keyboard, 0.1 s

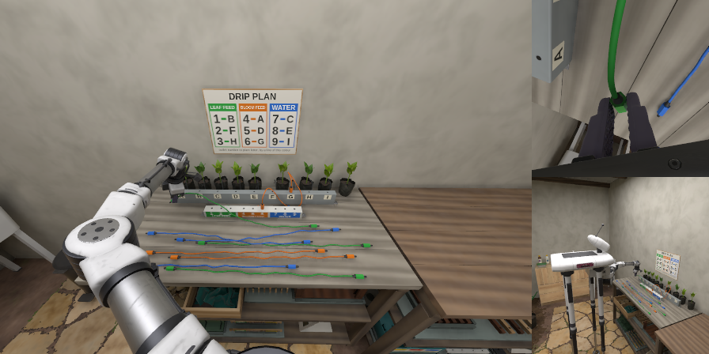R -397 508 580, -35 93 12, 49 29 -82, 15. Base. Head 0 34. Camera 1435, 0 57 82, 100 0 0

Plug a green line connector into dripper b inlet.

> d6 r6 w10 i4 q4 l4 x15
